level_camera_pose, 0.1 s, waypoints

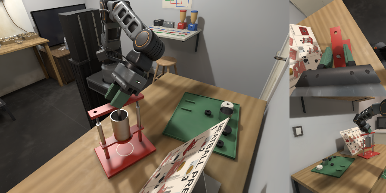R -102 292 396, -58 72 -38, -54 1 84, 32. Base. Camera 545, -2 58 81, 100 4 0
R475573349442572462446501584032 B500500500

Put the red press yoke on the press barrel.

R475580349442572461445500583000 B501500500
